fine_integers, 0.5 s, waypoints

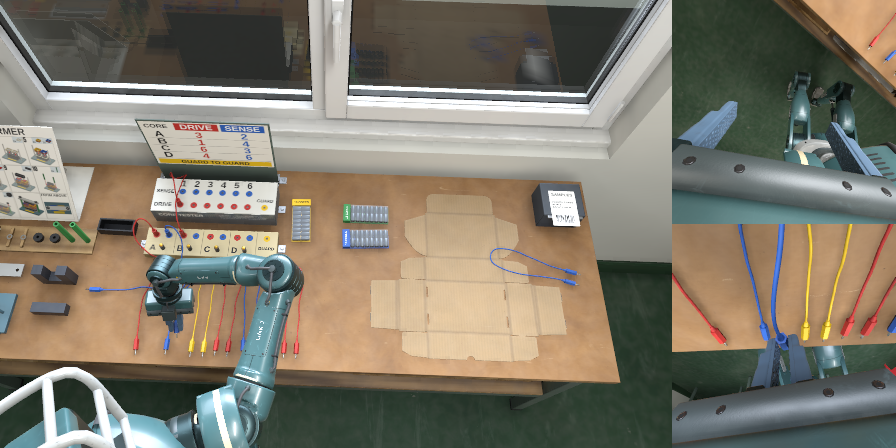R 382 -113 828, -33 17 -93, -24 -97 -9, 13. L 225 271 1116, 0 0 -100, 0 -100 0, 110. Base. Camera -117 -360 2196, 42 -16 -89, -34 -94 1
38199,-11275,82769,-29437,3342,5271,1259,22545,27089,111633,31414,2,-1,11000,0,0,0

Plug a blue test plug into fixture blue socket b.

47664,-15336,86097,-30072,152,-3320,0,22559,27079,111620,31415,2,1,11000,8,0,0
